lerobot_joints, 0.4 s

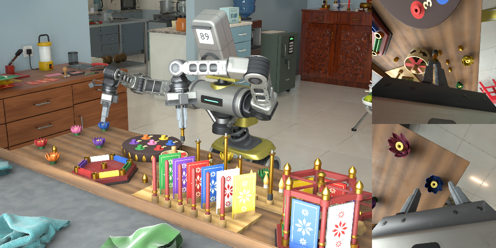R joints 143 96 -120 119 -95 108 -111, 327 -453 65, 14 -15 -98, -73 -68 0, 70. L joints 134 24 -107 101 -60 94 -51, 392 98 154, 10 18 -98, -86 51 0, 6. Torso joints 223. Base. Camera 1665 1307 680, -70 -66 -29, -68 73 -1
{"right_j1.pos": 142.5, "right_j2.pos": 95.9, "right_j3.pos": -119.9, "right_j4.pos": 119.2, "right_j5.pos": -94.9, "right_j6.pos": 107.9, "right_j7.pos": -111.2, "right_grip.pos": 64, "left_j1.pos": 133.8, "left_j2.pos": 23.9, "left_j3.pos": -107.3, "left_j4.pos": 101.4, "left_j5.pos": -59.9, "left_j6.pos": 93.6, "left_j7.pos": -50.5, "left_grip.pos": 6, "t1.pos": 222.9, "forward.pos": 0.0, "left.pos": 0.0, "turn_left.pos": 0.0}

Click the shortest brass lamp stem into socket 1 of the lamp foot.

{"right_j1.pos": 142.6, "right_j2.pos": 95.9, "right_j3.pos": -119.8, "right_j4.pos": 119.2, "right_j5.pos": -94.8, "right_j6.pos": 108.0, "right_j7.pos": -111.2, "right_grip.pos": 64, "left_j1.pos": 131.8, "left_j2.pos": 7.6, "left_j3.pos": -103.2, "left_j4.pos": 93.7, "left_j5.pos": -57.0, "left_j6.pos": 91.6, "left_j7.pos": -42.5, "left_grip.pos": 0, "t1.pos": 222.9, "forward.pos": 0.0, "left.pos": 0.0, "turn_left.pos": 0.0}
